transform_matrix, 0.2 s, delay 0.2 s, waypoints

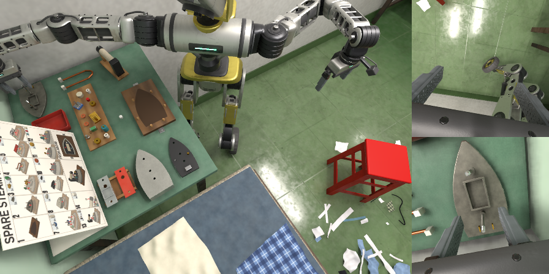R 228 -767 86, 0 0 -100, 61 -80 0, 55. L 89 479 147, 0 0 -100, 57 -82 0, 110. Base. Camera 719 91 863, -42 -7 -90, -13 99 -1
right matrix: 0.795 0.606 -0.002 0.228 0.606 -0.795 0.003 -0.767 0.000 -0.003 -1.000 0.086; gripper: 0.055
left matrix: 0.819 0.573 -0.001 0.089 0.573 -0.819 -0.002 0.479 -0.002 0.001 -1.000 0.147; gripper: 0.110
base: 0.000 0.000 0.000

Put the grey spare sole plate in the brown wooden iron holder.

right matrix: 0.795 0.606 0.000 0.229 0.606 -0.795 0.003 -0.765 0.001 -0.002 -1.000 0.058
left matrix: 0.826 0.564 -0.003 0.089 0.564 -0.826 -0.004 0.479 -0.004 0.001 -1.000 0.147
